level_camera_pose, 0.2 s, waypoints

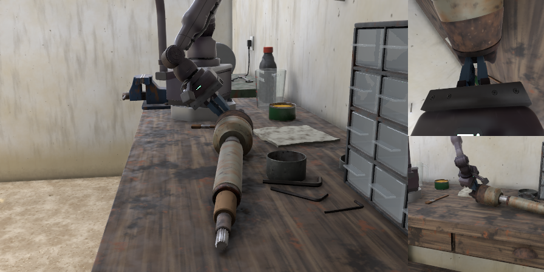R 43 193 1011, 66 75 1, -74 66 12, 9. Camera 1169, -1 25 97, 100 2 0
R511548503566575501426566512009

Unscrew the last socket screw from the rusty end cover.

R512548503537593505407536511000
